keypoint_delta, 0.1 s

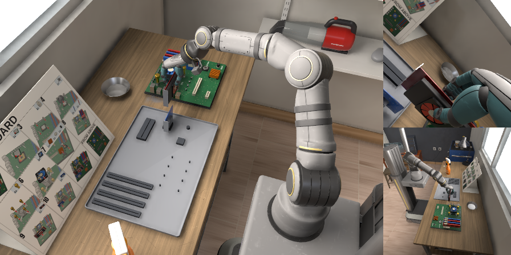R -36 791 876, 0 100 0, -95 0 30, 14, tips 13 27 105, 20 53 105, 6 53 106. Base. Camera 926, 2 76 65, 100 -3 0

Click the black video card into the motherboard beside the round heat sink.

R556505564487500504513500496t501514496i499494498m499492497 B500500500
